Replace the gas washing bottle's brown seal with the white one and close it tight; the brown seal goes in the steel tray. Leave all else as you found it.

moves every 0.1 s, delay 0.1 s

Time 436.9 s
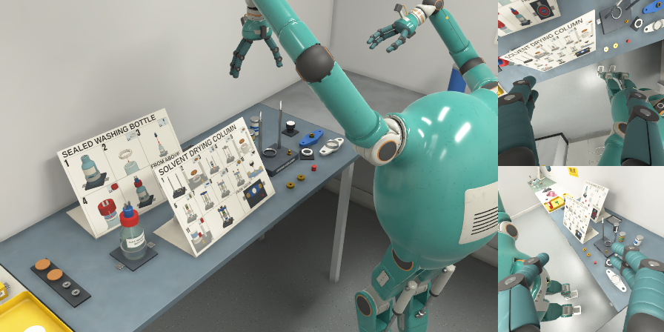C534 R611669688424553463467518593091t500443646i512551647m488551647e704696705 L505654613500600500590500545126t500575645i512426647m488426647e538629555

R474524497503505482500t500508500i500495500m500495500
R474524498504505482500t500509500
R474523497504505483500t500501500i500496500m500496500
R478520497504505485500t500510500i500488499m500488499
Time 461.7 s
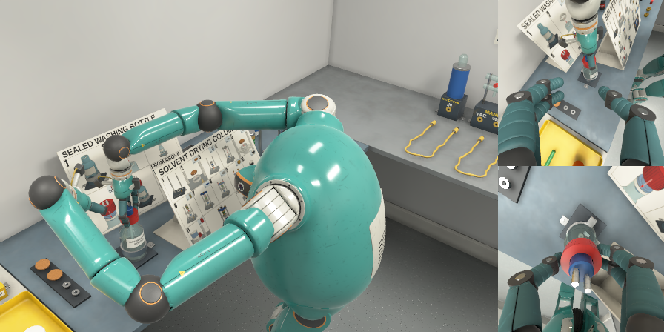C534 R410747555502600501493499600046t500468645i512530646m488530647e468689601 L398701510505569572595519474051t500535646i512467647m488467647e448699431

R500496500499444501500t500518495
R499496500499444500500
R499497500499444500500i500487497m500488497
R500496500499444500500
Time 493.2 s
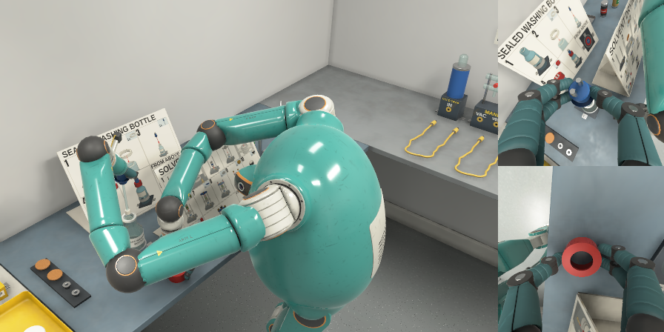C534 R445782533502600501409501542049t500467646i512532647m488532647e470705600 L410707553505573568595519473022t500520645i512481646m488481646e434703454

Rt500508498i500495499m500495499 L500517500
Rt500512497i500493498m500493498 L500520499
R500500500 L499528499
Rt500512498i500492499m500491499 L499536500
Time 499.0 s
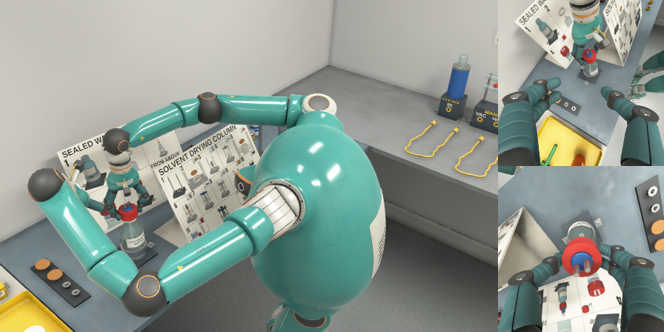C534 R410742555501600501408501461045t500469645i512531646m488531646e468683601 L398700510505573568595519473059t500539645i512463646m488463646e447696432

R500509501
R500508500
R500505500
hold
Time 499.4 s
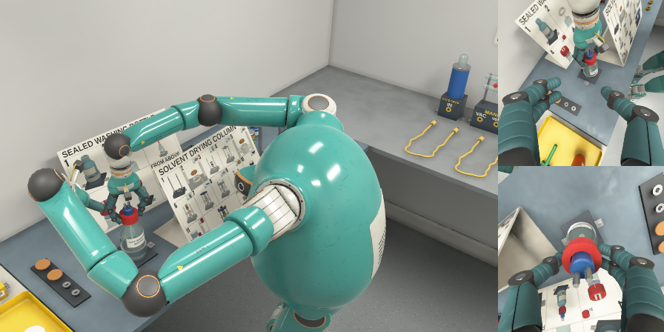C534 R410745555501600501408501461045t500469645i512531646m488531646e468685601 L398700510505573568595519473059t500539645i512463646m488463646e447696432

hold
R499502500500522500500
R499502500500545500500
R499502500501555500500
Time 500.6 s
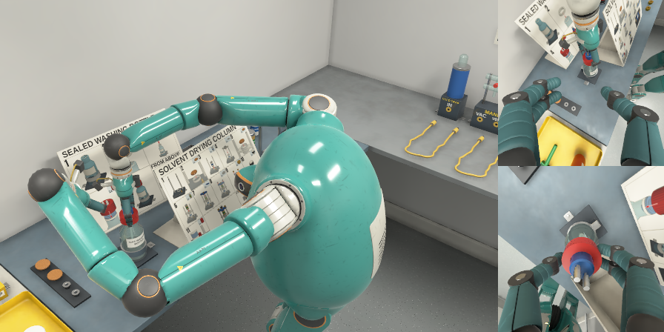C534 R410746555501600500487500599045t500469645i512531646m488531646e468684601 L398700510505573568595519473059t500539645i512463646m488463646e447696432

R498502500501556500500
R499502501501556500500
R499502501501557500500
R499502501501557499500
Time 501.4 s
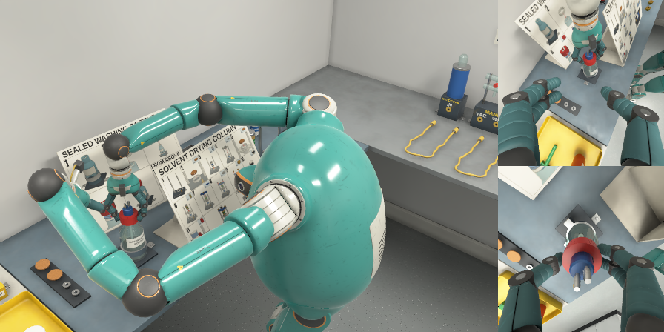C534 R410746555501600501600499505045t500469645i512531646m488531646e468684600 L398700510505573568595519473059t500539645i512463646m488463646e447696432

R500501501500556499500t500514497i500489498m500488498
R500501501501556500500t500505499i500496499m500496499
R500501501501552500500t500499500i500501500m500501500
R500501501500533499500t500498500i500502500m500502500
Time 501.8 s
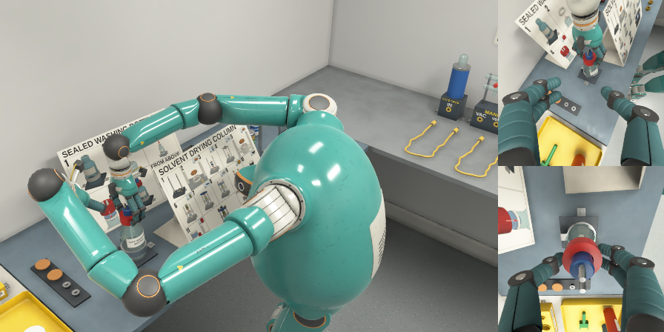C534 R410746555501600501572500431047t500469645i512532647m488532646e468683600 L398700510505573568595519473059t500539645i512463646m488463646e447696432

Rt500497500i500503500m500503500
R500501500500502500500t500496500i500504500m500504500
R500500500500497500500t500494500i500505500m500505500
R500500500500477500500i500503500m500503500
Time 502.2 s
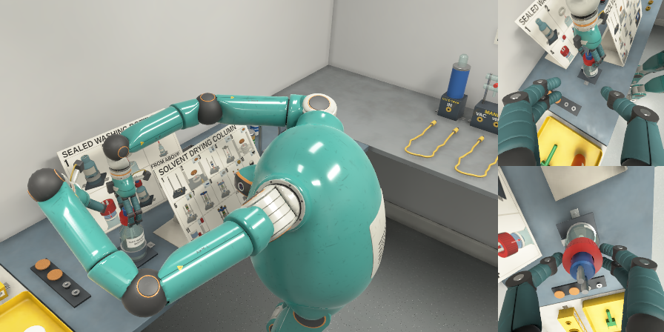C534 R410746555501600501557500418054t500465645i512536647m488535646e468683600 L398700510505573568595519473059t500539645i512463646m488463646e447696432

R500500500499456500500
R500500500499445500500
R500500500499444500500
R500501500500444500500
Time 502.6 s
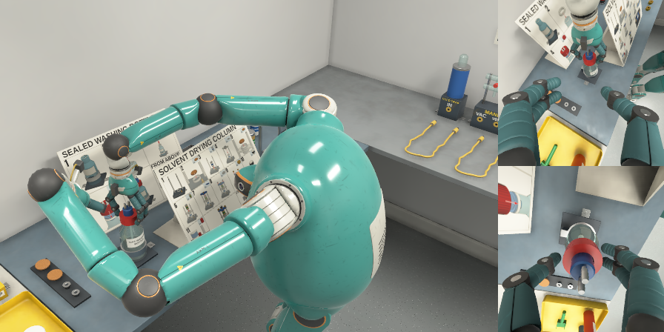C534 R410746555501600501595499468060t500461645i512538647m488538646e468683600 L398700510505573568595519473059t500539645i512463646m488463646e447696432

R500501500500444500500
R500500499499443500500
R500500499499443500500
R500500500499443500500
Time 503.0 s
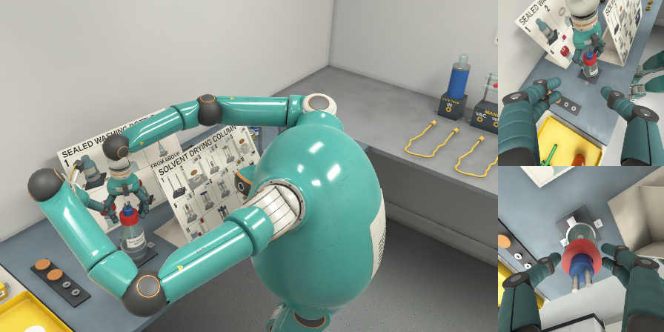C534 R410746555502600501587498548060t500461645i512538647m488538646e468684600 L398700510505573568595519473059t500539645i512463646m488463646e447696432

R500500500499444501500
R500500500499444501500
R500500500500444500500
R500500500500444500500
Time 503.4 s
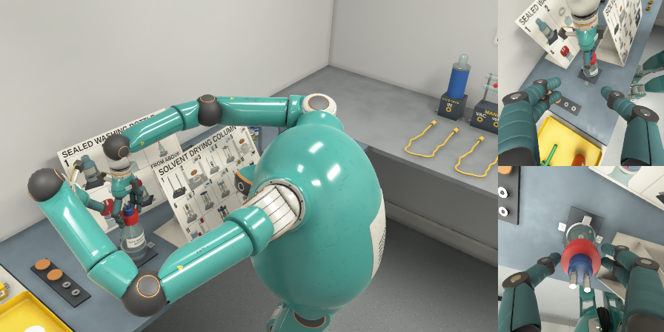C534 R410746555501600501523499597060t500461645i512538647m488538646e468685601 L398700510505573568595519473059t500539645i512463646m488463646e447696432

R500500500499443500500
R500500500499443500500
R500500500500444500500
R501500500500444500500
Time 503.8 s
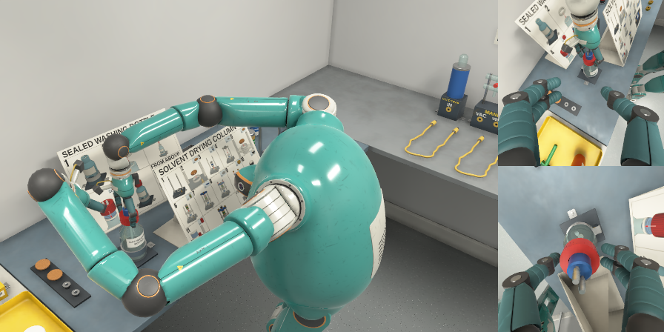C534 R410746555501600501443500583060t500461645i512538647m488538646e468685601 L398700510505573568595519473059t500539645i512463646m488463646e447696432

R500500500499443500500t500504500i500496500m500496500
R500500500499443500500t500505500i500495500m500495500
R500500500499448500500i500495500
R500500500500467500500t500505500i500495500m500495500
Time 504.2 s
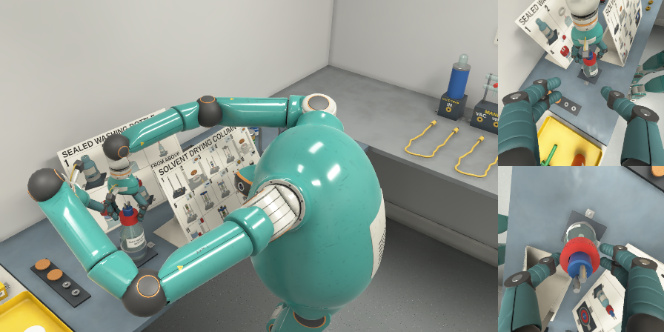C534 R410746555501600501401501514053t500464645i512535647m488534646e468685601 L398700510505573568595519473059t500539645i512463646m488463646e447696432

R500501500500488500500t500499500i500495500m500495500
Rt500501500i500499500m500499500
R500500500500500500500t500512498i500492499m500493499
R500500500t500525493i500483495m500484496
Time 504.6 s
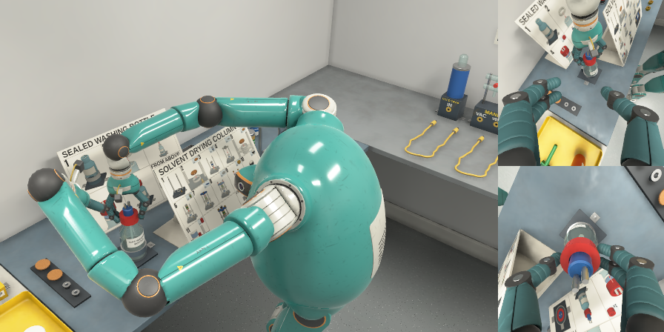C534 R410746555502600501400502494049t500465645i512531647m488531646e468686601 L398700510505573568595519473059t500539645i512463646m488463646e447696432

Rt500532489i500477493m500477493
Rt500529490i500479494m500479494
Rt500528491i500479494
R499500500500504500500t500525492i500481495m500482495
R499500500500523500500t500524493i500482495
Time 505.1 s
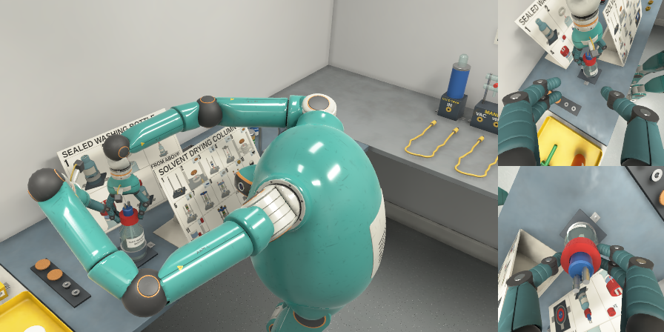C534 R410746555502600501400502494045t500467645i512530646m488530646e468686601 L398700510505573568595519473059t500539645i512463646m488463646e447696432

R499500500500543500500t500523494i500483496m500483496
R499500500501554500500m500484496
R499500500501556500500t500522494
R499500500501556500500i500484496
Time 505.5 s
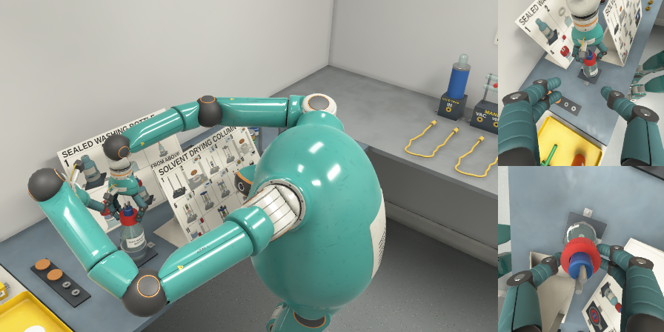C534 R410746555502600501411501545046t500467645i512530646m488529646e468685600 L398700510505573568595519473059t500539645i512463646m488463646e447696432

R499500500500557500500
R499500500500557500500
R499500500501557500500
R499500500501557500500m500485496
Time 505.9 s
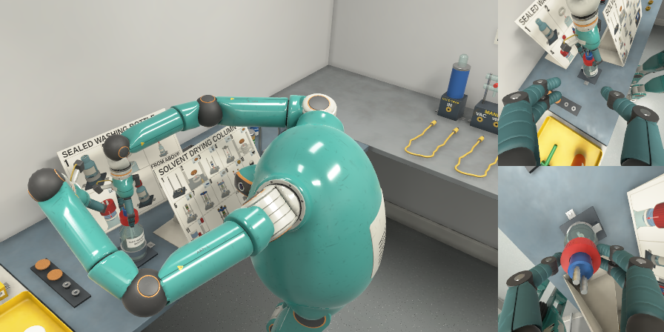C534 R410747555502600500472500596046t500467645i512530646m488530646e468685601 L398700510505573568595519473059t500539645i512463646m488463646e447696432

R499500500501556500500t500521494
R499500501501556500500
R499501501501556500500
R499501501501557500500
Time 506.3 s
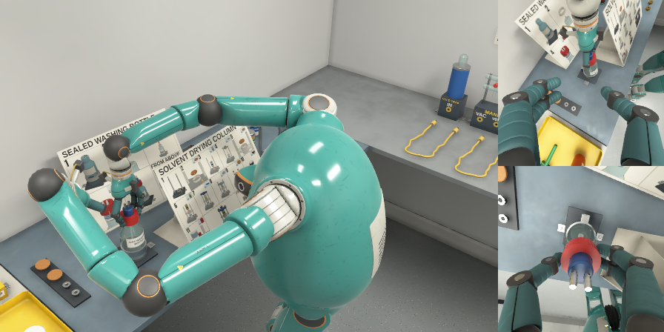C534 R410747555502600500551499586046t500467645i512530646m488530646e468684601 L398700510505573568595519473059t500539645i512463646m488463646e447696432

R499500501501557500500
R499500501501556500500e500502500
R499501501501556499500
R500501501501557499500
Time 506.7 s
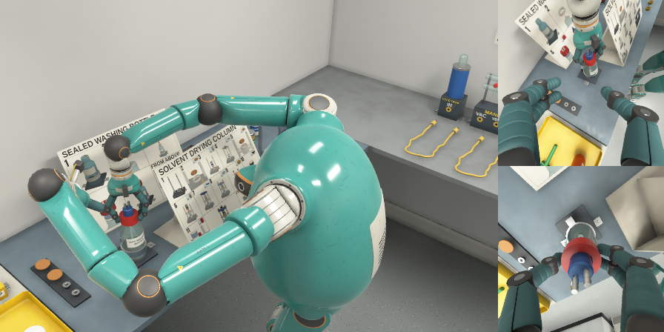C534 R410747555501600501598499522046t500468645i512531646m488530646e468684601 L398700510505573568595519473059t500539645i512463646m488463646e447696432

R500500501501557500500
R500501501501556500500
R500501501500556499500t500516496i500487497m500488497
R500501501500556499500t500505499i500496499m500496499
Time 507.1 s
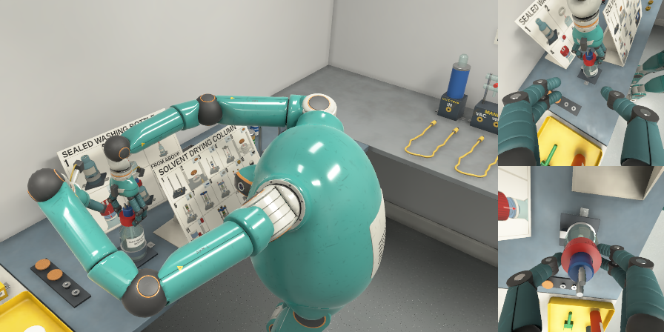C534 R410747555501600501582500443046t500468645i512531646m488530646e468684601 L398700510505573568595519473059t500539645i512463646m488463646e447696432

R500501501500552500500t500499500i500501500m500501500
R500501500500533500500t500498500i500502500m500502500
R500500500t500497500i500503500m500503500
R500500500500502500500t500496500i500504500m500504500
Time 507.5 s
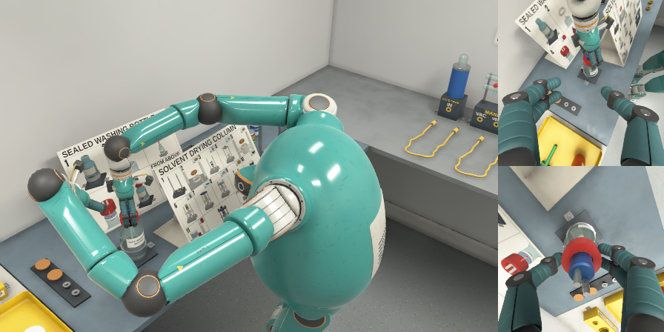C534 R410747555501600501527500404050t500466645i512533647m488532646e468683601 L398700510505573568595519473059t500539645i512463646m488463646e447696432

R500500500500496500500t500495500i500505500m500505500
R500500500500477500500
R500500500500456500500
R500500500500446500500i500501500
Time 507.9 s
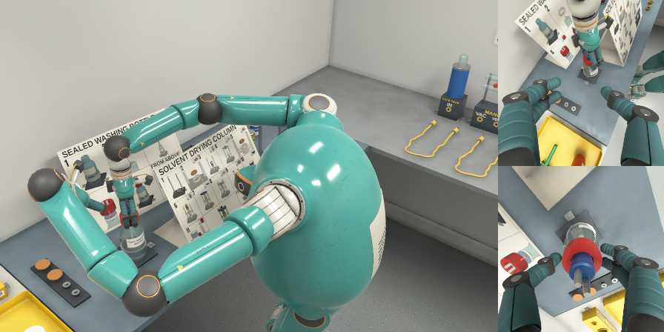C534 R410747555501600501538500408059t500461645i512537647m488537646e468683601 L398700510505573568595519473059t500539645i512463646m488463646e447696432

R500500500499444500500
R500500499499444500500
R500500500500443500500
R500500500500443500500
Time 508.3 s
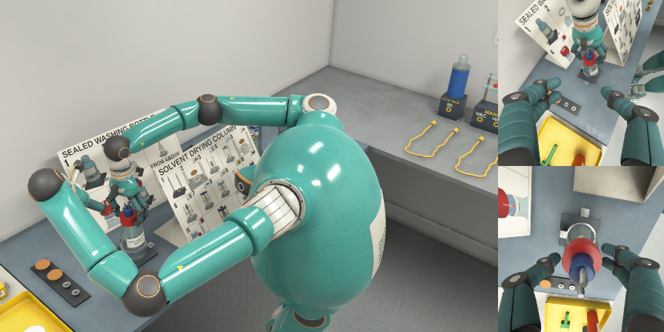C534 R410747555501600500593499464060t500461645i512538646m488538646e468684601 L398700510505573568595519473059t500539645i512463646m488463646e447696432

R500500500499444500500
R500500500499444500500
R500500500500444500500
R500500500500443500500
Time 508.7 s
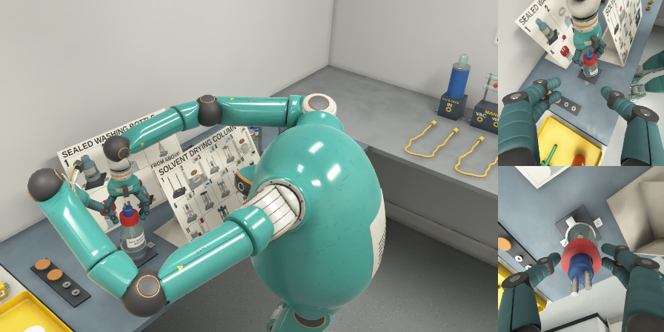C534 R410747555502600501589498545060t500461645i512538646m488538646e468685601 L398700510505573568595519473059t500539645i512463646m488463646e447696432

R500500500499443500500
R500500500499444500500
R500500500499444500500
R500500500499443500500
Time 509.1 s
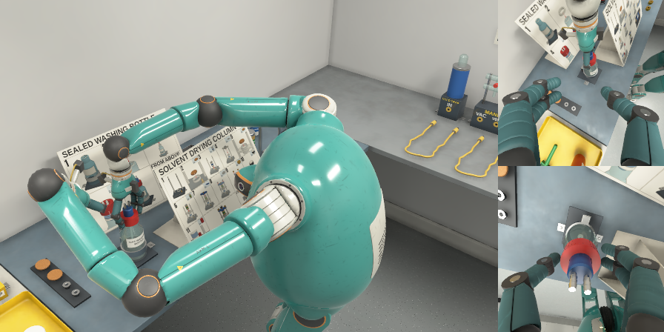C534 R410747555502600501527499596060t500461645i512538646m488538646e468685600 L398700510505573568595519473059t500539645i512463646m488463646e447696432

R500500500499443500500
R500500500499444501500
R500500500499444501500t500504500i500496500m500496500
R500500500500443500500t500508501i500494500m500494501
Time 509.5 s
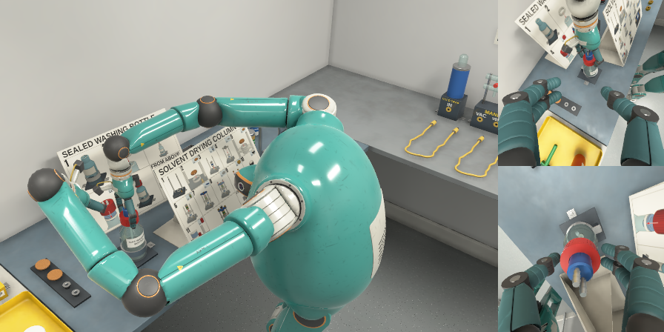C534 R410747555501600501447500585060t500461645i512538646m488538646e468686601 L398700510505573568595519473059t500539645i512463646m488463646e447696432

R500500500500447500500t500508500m500494500
R500500500500467500500t500500501i500497500m500498500
R499500501500488500500t500498500i500495500m500495500
Ri500495500m500495500
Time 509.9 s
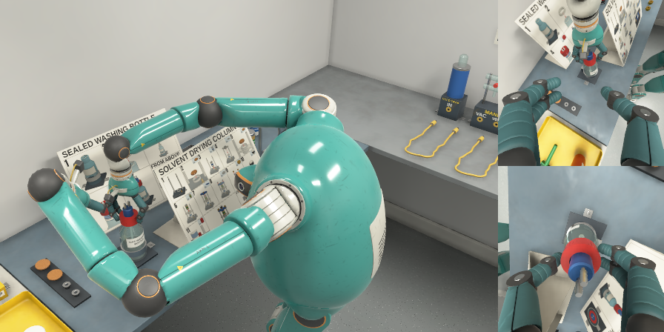C534 R410747555501600501405501531050t500466645i512533647m488532646e468686601 L398700510505573568595519473059t500539645i512463646m488463646e447696432

R500500500500503500500t500502500i500498500m500499500
R501500499500521500500t500515497i500492498m500492498
R501500500500541500500t500527492i500484495m500484495
R500500500500550500500t500532489i500477493m500477493
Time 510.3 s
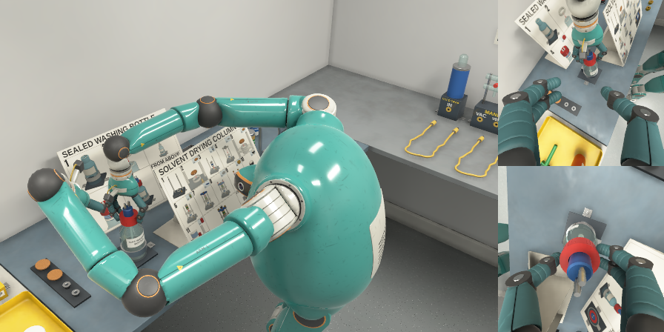C534 R410747555501600501409501541048t500465646i512530647m488530646e468686601 L398700510505573568595519473059t500539645i512463646m488463646e447696432

R499500500501551500500t500529489
R499500500501552500500t500530490i500477493m500477493
R499500500500552500500t500528491i500478494m500478494
R499500501500552500500t500527491
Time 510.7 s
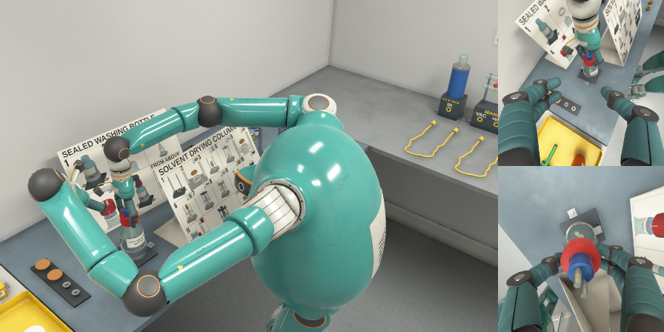C534 R410747555501600501461499592045t500468645i512529646m488529646e468685600 L398700510505573568595519473059t500539645i512463646m488463646e447696432

R499500501500552500500i500479494m500479494
R499500500501552500500t500526492
R499500500501552500500
R499500500500552500500
